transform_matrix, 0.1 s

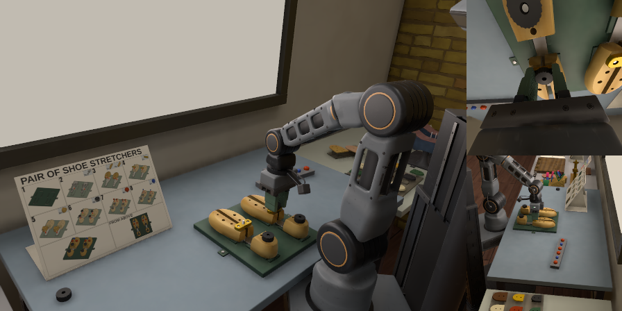R 213 -215 73, 0 0 -100, 70 72 0, 28. Base. Camera 306 690 600, 3 -92 -40, -100 -6 5
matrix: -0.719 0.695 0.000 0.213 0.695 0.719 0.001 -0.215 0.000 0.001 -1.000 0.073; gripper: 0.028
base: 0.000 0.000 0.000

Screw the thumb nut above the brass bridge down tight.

matrix: -0.700 0.714 0.000 0.213 0.714 0.700 0.001 -0.215 0.000 0.001 -1.000 0.073; gripper: 0.044
base: 0.000 0.000 0.001
